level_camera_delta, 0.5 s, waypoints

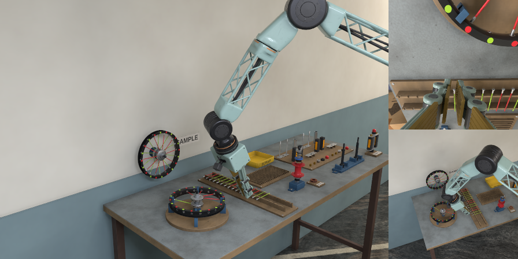R 203 665 1415, 36 88 30, -56 -5 83, 10. Base. Camera 733, 0 28 96, 100 0 0

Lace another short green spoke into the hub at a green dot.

R523516491498483493500 B500500500
